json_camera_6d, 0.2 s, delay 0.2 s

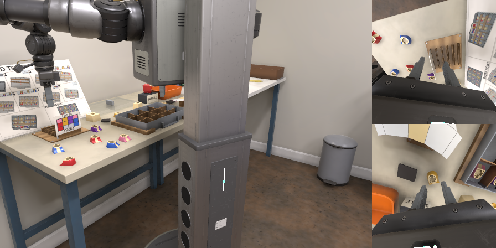R -130 -168 1534, -1 94 33, -8 33 -94, 36. L -515 -84 1042, -1 94 33, -49 -30 82, 46. Base. Camera 425, 1 -94 -33
{"right": {"position": [-0.130, -0.168, 1.534], "rotation": [0.997, 0.038, -0.074, -0.082, 0.326, -0.942], "gripper": 0.036}, "left": {"position": [-0.515, -0.084, 1.042], "rotation": [-0.872, 0.154, -0.464, -0.488, -0.297, 0.821], "gripper": 0.046}, "base": [0.000, 0.000, 0.000]}

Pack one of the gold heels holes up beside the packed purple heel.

{"right": {"position": [-0.130, -0.163, 1.541], "rotation": [0.997, 0.034, -0.067, -0.075, 0.335, -0.939], "gripper": 0.036}, "left": {"position": [-0.515, -0.084, 1.042], "rotation": [-0.873, 0.154, -0.464, -0.488, -0.297, 0.821], "gripper": 0.046}, "base": [0.000, 0.000, 0.000]}
